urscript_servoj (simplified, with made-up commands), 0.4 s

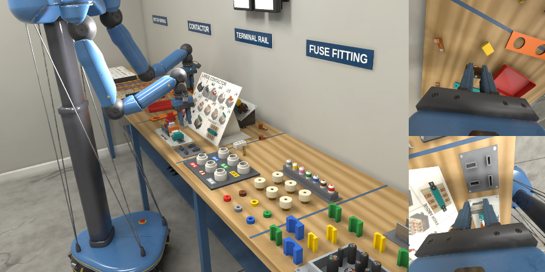R joints -19 5 110 0 -113 -100, 442 -92 984, 4 1 -100, -88 -48 -4, 29. L joints 47 20 90 0 -110 85, 406 560 986, 1 1 -100, -75 -67 -1, 19. Torso joints 797. Base. Camera 679 -1817 1623, -8 92 -38, 100 5 -8
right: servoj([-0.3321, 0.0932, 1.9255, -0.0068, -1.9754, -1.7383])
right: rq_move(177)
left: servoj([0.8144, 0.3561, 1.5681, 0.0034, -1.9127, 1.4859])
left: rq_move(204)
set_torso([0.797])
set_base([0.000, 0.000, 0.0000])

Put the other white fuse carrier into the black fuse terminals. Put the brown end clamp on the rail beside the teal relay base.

right: servoj([-0.5920, 0.0537, 1.9855, 0.0001, -1.9756, -1.4740])
right: rq_move(255)
left: servoj([0.6838, 0.1173, 1.9015, 0.0024, -1.9652, 1.5603])
left: rq_move(255)
